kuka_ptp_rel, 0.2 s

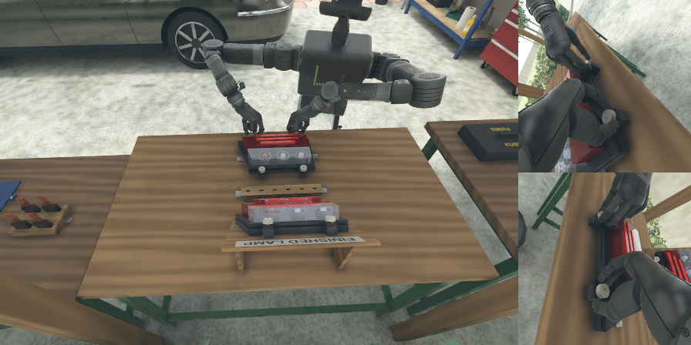R joints 104 88 -91 121 116 -56 -60, 408 -297 49, 25 1 -97, 16 99 5, 30, tips 15 24 124, 24 69 125, 6 70 125, -10 40 66, -21 39 60. L joints 117 15 -103 122 63 -47 38, 368 -108 46, 25 0 -97, -16 99 -5, 14, tips 23 -32 123, 23 -64 125, 6 -59 124, -10 -41 58, -22 -41 53. Torso joints 175. Base. Camera 1199 -88 783, -62 -14 -77, -21 98 -1

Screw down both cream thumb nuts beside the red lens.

R: PTP_REL {A1 -0.13, A2 0.03, A3 -0.12, A4 0.05, A5 -0.07, A6 0.15, A7 -0.07}
R: GRIP(29.3)
L: PTP_REL {A1 1.21, A2 1.47, A3 -2.40, A4 -3.06, A5 13.33, A6 8.97, A7 -21.62}
L: GRIP(0.2)
L: SET_thumb({thumb_x -1.9, thumb_y -1.0, thumb_z -0.8})
L: SET_index({index_x 0.0, index_y 1.0, index_z -0.5})
L: SET_ring({ring_x 0.0, ring_y -0.8, ring_z -1.0})
L: SET_little({little_x -0.2, little_y -0.5, little_z -1.3})
SET_torso({t1 0.9})
